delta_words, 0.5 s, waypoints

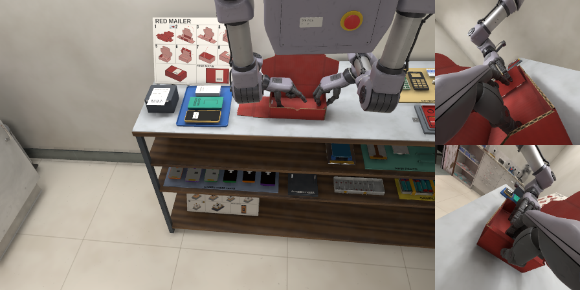R 348 942 1129, -18 98 3, -97 -18 16, 13, tips 13 34 123, 22 62 124, 5 62 124, -12 42 56, -28 40 51. L 229 948 1152, 49 87 -8, -86 49 12, 57, tips 15 2 123, 25 -97 126, 5 -43 75, -11 -40 66, -27 -38 60. Base. Camera 987, -6 71 70, 100 9 0

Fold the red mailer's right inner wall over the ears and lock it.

R right 2 up 1 tipaway 1 tipleft 8 close 13t505535483i498484493m500483491r500501499l500500501 L right 1 down 7 near 2 tipright 2 open 13t495513497i500500500m500500500r500500499l500501500 B500500500
